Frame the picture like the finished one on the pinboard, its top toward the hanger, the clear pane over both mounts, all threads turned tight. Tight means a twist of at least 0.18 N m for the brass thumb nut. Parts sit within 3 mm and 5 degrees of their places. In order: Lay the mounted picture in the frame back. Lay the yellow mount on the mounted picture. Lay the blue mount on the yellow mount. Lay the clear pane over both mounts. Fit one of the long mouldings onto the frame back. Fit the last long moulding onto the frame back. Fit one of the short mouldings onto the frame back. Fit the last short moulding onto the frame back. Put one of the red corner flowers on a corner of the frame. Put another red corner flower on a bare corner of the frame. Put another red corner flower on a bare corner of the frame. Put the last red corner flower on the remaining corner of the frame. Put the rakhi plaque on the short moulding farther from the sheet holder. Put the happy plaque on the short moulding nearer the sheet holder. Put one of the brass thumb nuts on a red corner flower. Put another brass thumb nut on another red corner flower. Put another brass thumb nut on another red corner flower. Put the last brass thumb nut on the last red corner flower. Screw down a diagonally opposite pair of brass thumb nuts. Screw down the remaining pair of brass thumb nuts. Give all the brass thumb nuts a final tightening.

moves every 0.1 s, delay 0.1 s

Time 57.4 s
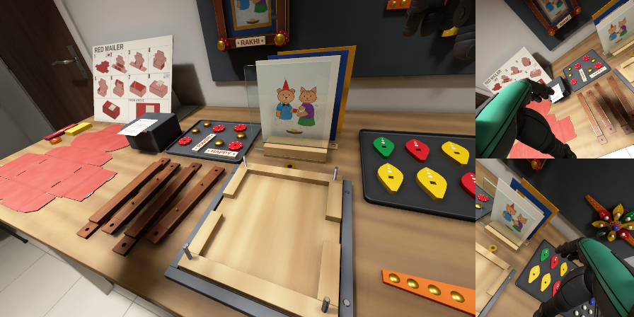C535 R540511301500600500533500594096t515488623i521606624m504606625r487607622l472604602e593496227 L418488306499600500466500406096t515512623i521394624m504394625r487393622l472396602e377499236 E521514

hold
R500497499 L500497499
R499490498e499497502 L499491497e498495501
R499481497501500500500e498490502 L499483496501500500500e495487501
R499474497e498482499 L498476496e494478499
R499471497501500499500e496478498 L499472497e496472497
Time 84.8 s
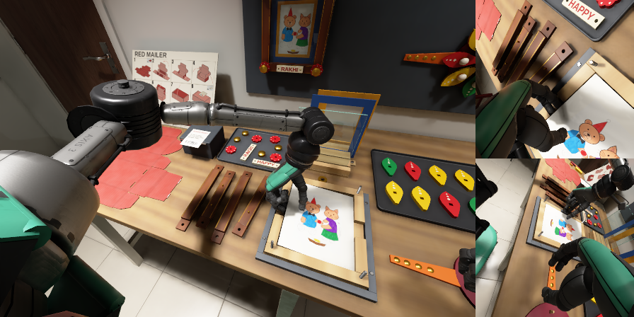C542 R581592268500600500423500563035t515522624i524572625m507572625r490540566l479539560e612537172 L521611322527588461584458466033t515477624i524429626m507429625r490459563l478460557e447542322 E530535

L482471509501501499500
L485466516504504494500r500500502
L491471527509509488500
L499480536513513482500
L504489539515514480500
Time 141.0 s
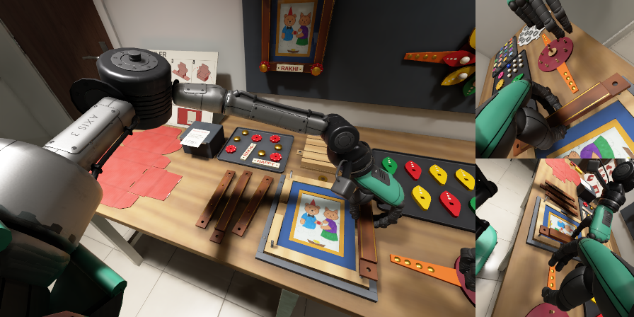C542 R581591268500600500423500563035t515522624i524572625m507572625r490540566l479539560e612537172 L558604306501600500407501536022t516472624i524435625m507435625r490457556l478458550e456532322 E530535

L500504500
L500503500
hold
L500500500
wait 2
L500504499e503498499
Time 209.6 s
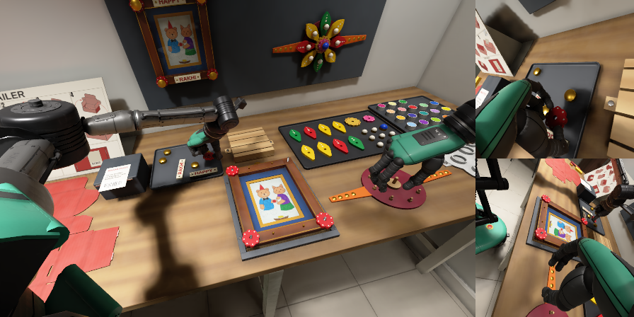C542 R573591318500600500400500510035t515522624i524572625m507572625r490540566l479539560e602538237 L464609373500600500585500447020t517478607i517430608m506456565r490460558l479459553e415544315 E530535

L550483493500536500500r500498499e508494504
L561497491500544501500e513498506
L564499492500546500500e513499506
L564500492500546500500e515500506
L563500491500546499500e514500505
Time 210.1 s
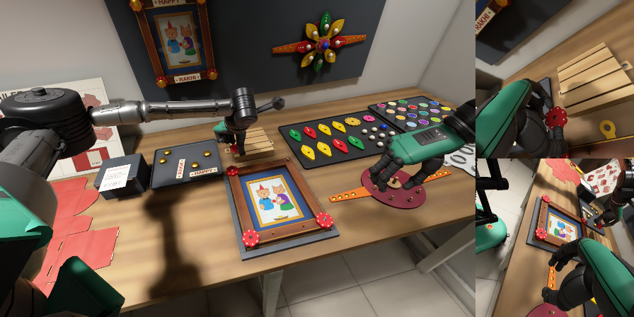C542 R573591318500600500400500510035t515522624i524572625m507572625r490540566l479539560e602538237 L493602369499600500529500404020t517478607i517430608m506455565r490458557l478459552e420541318 E530535

L563500491500546499500e515500505
L562500491500546499500e519501506
L560501492500543499500e521501506
L554502493500538499500
L535510496500525498500
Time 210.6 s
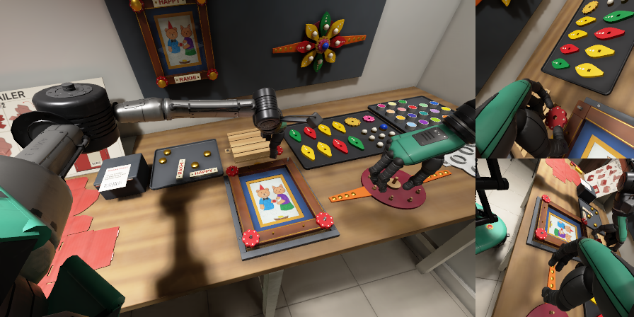C542 R573592318500600500400500510035t515522624i524572625m507572625r490540566l479539560e602538237 L523603365498600500456499410020t517478607i517430608m506455565r490458557l478459552e431541321 E530535

L517516498500513498500
L504515499
hold
hold
hold
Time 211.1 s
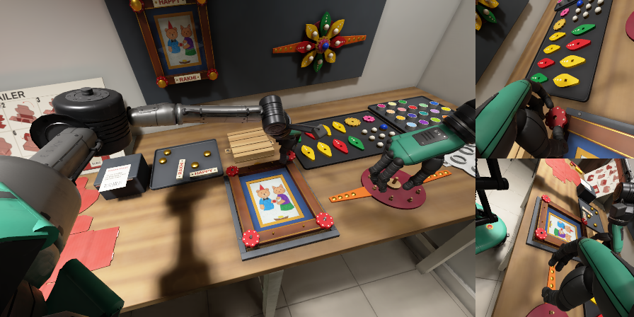C542 R573592318500600500400500510035t515522624i524572625m507572625r490540566l479539560e602538237 L527607364500600500446500416020t517477607i517430608m506455565r490458557l478459552e433543321 E530535

L499501501498502497500
L499503502495505494500
L498504503494506494500
L499503502496505495500
L500503501498503497500
L500504500
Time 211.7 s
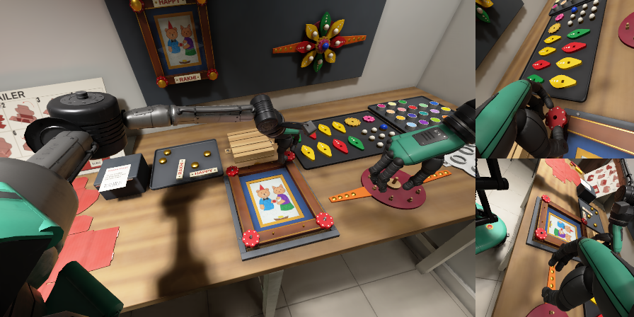C542 R573592318500600500400500510035t515522624i524572625m507572625r490540566l479539560e602538237 L527609365507600494440499420020t517477607i517430608m506455565r490458557l478459552e430545320 E530535

L500505499
L500506499
hold
L500503500
hold
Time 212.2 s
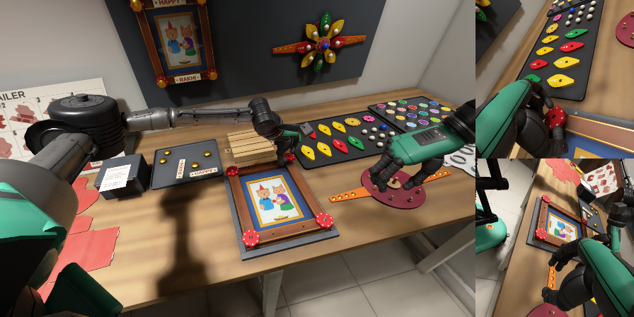C542 R573592318500600500400500510035t515522624i524572625m507572625r490540566l479539560e602538237 L527610365508599493439499420020t517478607i517430608m506455565r490458557l478459552e430546320 E530535

hold
L500502500501501499500
L500504499503501498500
L499506499504502497500
L500506498503502497500
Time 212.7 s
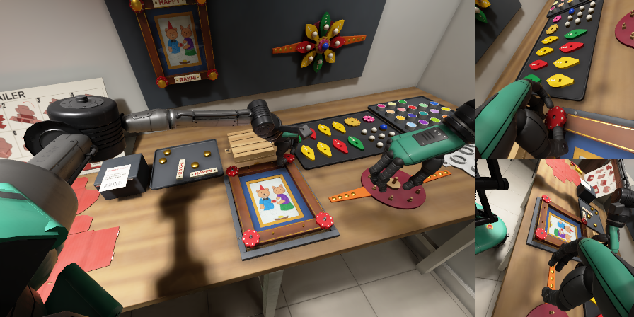C542 R573592319500600500400500510035t515522624i524572625m507572625r490540566l479539560e602538237 L527611365509599494439501421020t517478607i517430608m506455565r490458557l478459552e429546320 E530535

L500504499
hold
hold
hold
L500501500t500499499i501502499
